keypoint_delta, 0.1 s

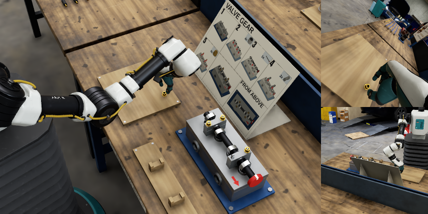R 17 1154 1068, 0 100 0, -55 0 84, 14, tips 15 26 124, 15 68 125, 6 43 74, -10 40 66, -22 39 59. Base. Camera 1197, 0 76 64, 100 0 0

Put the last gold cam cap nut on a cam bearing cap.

R501507500497500504501499496t500500500i500499500m500500500r500500500l500500499 B500500500
